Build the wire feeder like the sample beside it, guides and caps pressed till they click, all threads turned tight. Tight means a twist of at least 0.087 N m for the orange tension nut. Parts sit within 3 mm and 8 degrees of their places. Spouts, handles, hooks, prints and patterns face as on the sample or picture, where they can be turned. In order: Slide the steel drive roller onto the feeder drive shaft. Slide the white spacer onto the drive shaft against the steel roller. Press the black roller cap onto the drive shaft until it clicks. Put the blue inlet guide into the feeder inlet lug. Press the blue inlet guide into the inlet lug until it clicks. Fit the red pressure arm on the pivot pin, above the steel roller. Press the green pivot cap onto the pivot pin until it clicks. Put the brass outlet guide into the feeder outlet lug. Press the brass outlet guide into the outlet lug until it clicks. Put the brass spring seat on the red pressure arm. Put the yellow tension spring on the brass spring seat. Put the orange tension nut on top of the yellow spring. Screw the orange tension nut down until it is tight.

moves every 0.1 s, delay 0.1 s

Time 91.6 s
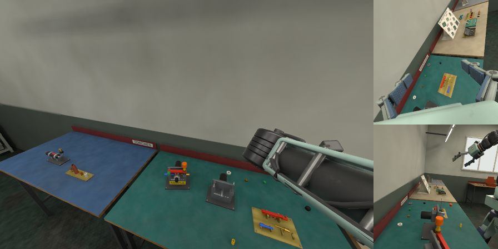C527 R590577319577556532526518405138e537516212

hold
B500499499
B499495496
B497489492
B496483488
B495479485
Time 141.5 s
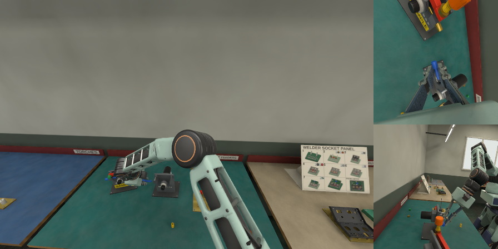C527 R436657379502587550505450587014e504551315

hold
hold
hold
R502501500500501499500
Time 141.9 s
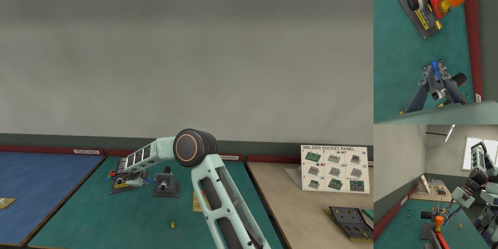C527 R437657379502587550505450587014e505550315

R503501500500501498500
R504500500
R505500500
R506500500
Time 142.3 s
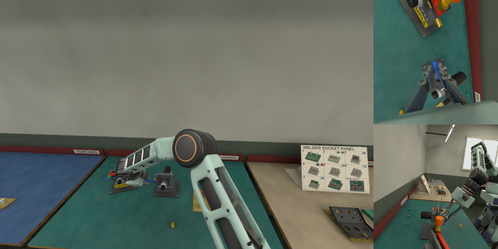C527 R439657379504587550505450587014e505550315

R506500500
R505499500
R505500500500501500500
R505500500
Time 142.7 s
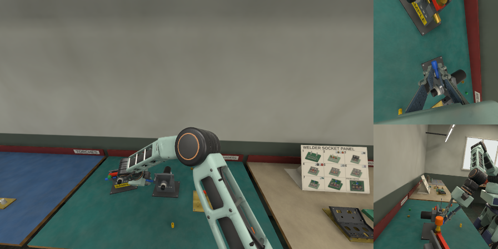C527 R441657379504587550505450586014e506549315

R505500499
R505500499
R505500500
R505500500
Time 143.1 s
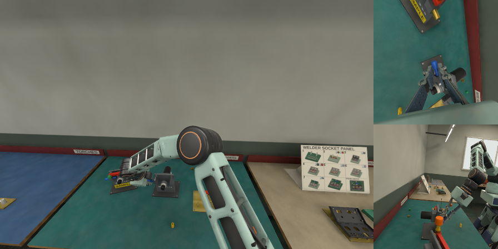C527 R443657379504586550505450586014e507548315

R505500500
hold
hold
hold
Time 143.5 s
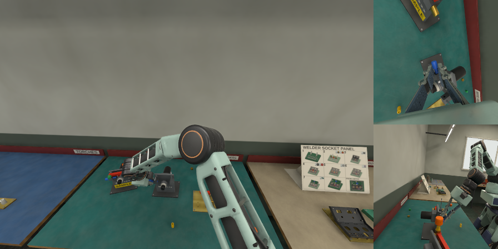C527 R445657379504587550505450586014e509547315

R500500500500500500510
R500500500500500500508
hold
hold
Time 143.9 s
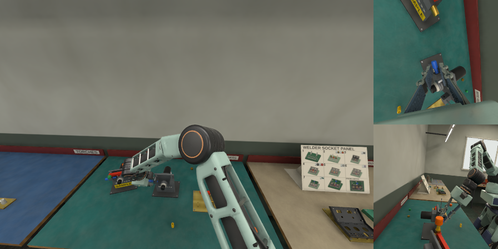C527 R445657379504587550505450586023e509547315

R497500500
R492501501
R486502501
R482502502
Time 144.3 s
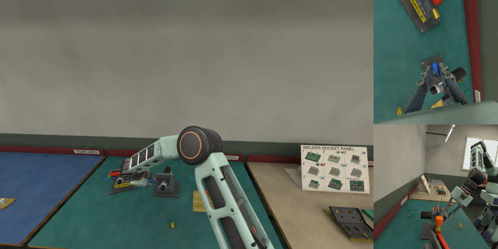C527 R443657379504587550505450586023e508548315

R482502502
R486501501
R491501501
hold
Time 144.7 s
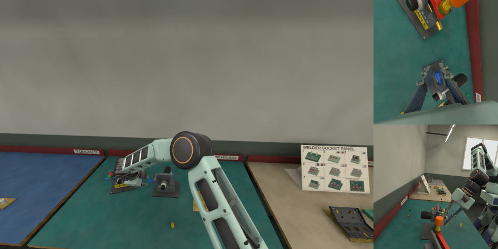C527 R436658380504587550505450587023e503552316

hold
R501500500500500500477
hold
hold
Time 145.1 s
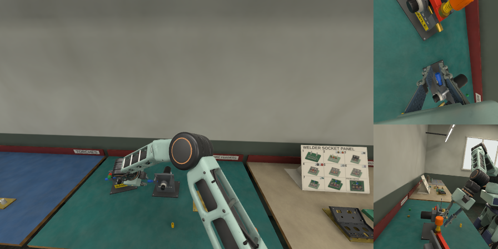C527 R435658380504587550505450586017e502553316

hold
R501500500
R505500500
R510500500
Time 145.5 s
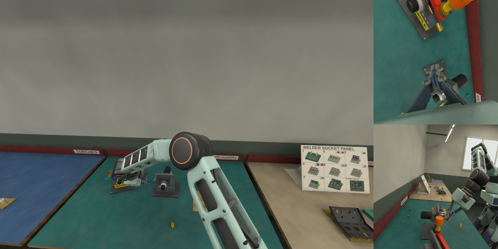C527 R436658380504587550505450587000e502553316

R513500500
R513500499
R511500499
R509500499
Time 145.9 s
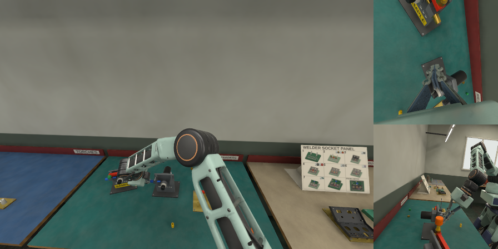C527 R440658379504587550505450586000e506550315

R513500499
R516501499
R519501498
R522501498
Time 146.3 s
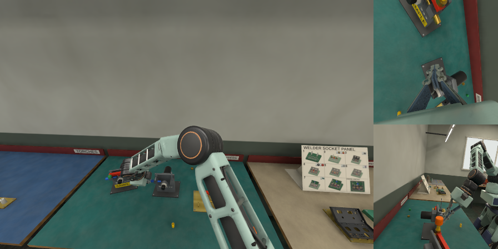C527 R442658379500586550505450586000e509548315

R525501498
R528501498
hold
hold
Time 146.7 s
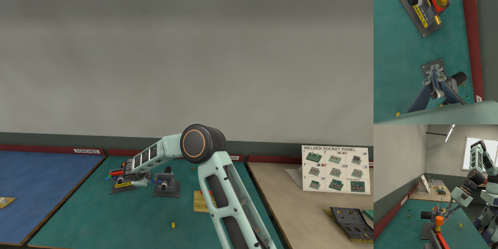C527 R443658379498586551504449586000e511547314

R509498498500505499500
R493494495501506503500
R490489486501509506500
R493484476501512509500
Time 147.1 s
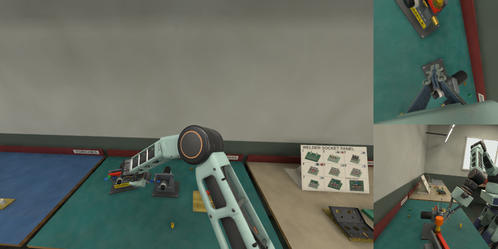C527 R439657378498586551511449585000e508548314

R510488469502514509500
R527491467502514509540
R537494471501515510540
R543498478501516511540
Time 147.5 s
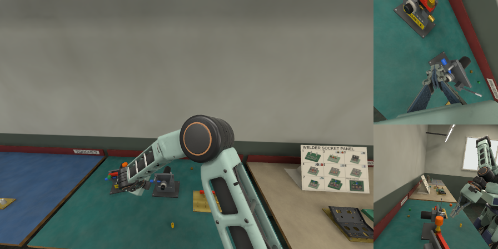C527 R446651365496584555535450579000e510537306

R546502486501516510540
R549504491501516510540
R551506496501516510540
R552507498501516510540
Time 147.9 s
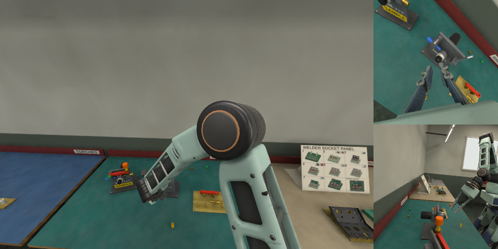C527 R467652359496582558561456566029e518527297

R551508500501516510540e523495498
R551510503502516510540
R552511506502516510540
R551512509501516510540
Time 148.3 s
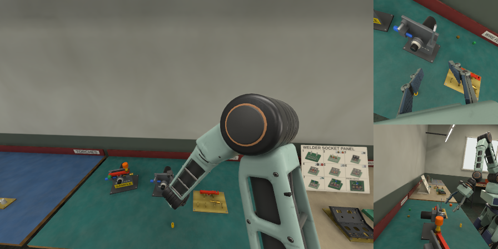C527 R489656360497580561580466549086e528524296

R550513511501516510539
R548515513502516510500
R548516515502515510500
R546516517502514509500
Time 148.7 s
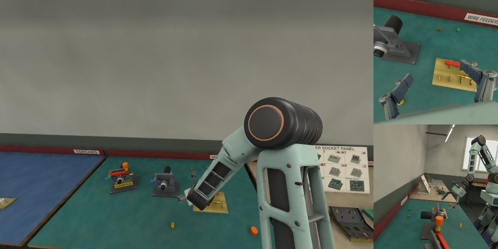C527 R511662365499578563594479527132e542527301

R546516517502515509500
R542517516502515509500
R531519514502513508500
R519520512502511507500
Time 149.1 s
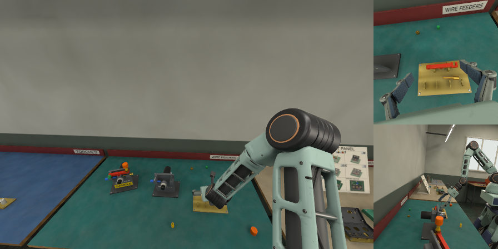C527 R530669373502576564600492505132e558535307

R508517508501509505500
R502512505501506503500
R500506502
R500501500500500501500
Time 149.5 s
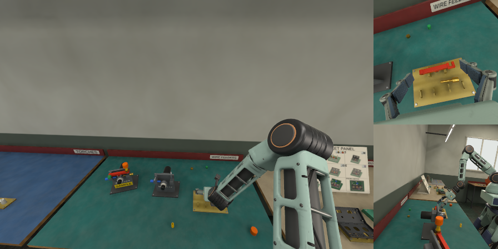C527 R534676376504576565600500494132e565544313

hold
R500500500500500500500
hold
R500504502
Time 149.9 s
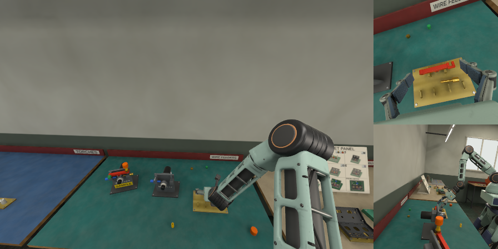C527 R534676376504576565600500494132e566544313

R501508504
R501512507499500499500
R500513507
R500511506
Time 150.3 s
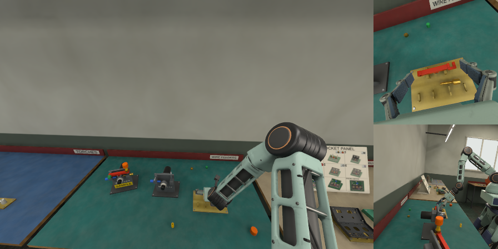C527 R534680378504576565600499494132e566547315

R500508503
R500504502
hold
hold
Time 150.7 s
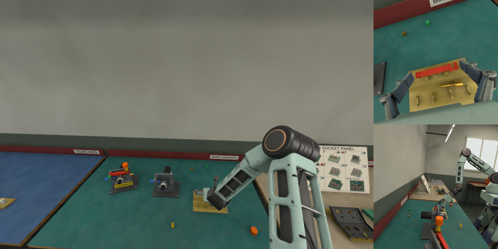C527 R534683380505576565600499494132e566551318

R500500499500500500473
hold
R500500500
hold
hold
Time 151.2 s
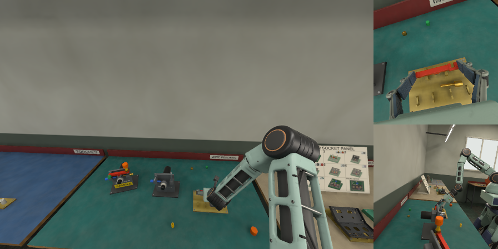C527 R534683380505576565600499494118e566551318

hold
hold
hold
R500499500
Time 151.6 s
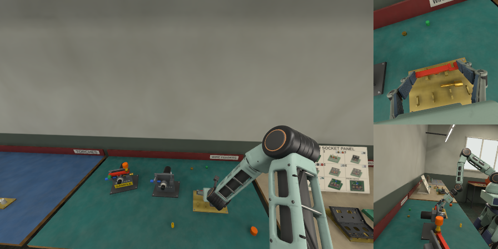C527 R534683380505576565600499494117e566551318

R500493500
R499485500
R492476496
R483471491
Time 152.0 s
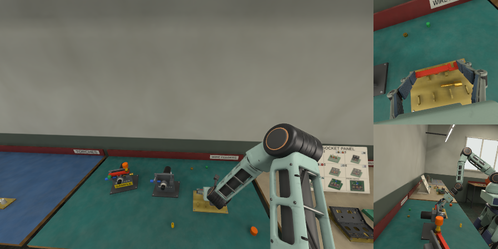C527 R534680379504576565600499494117e565548316

R470475485500500500500
R461482481
R458487481
R456488481
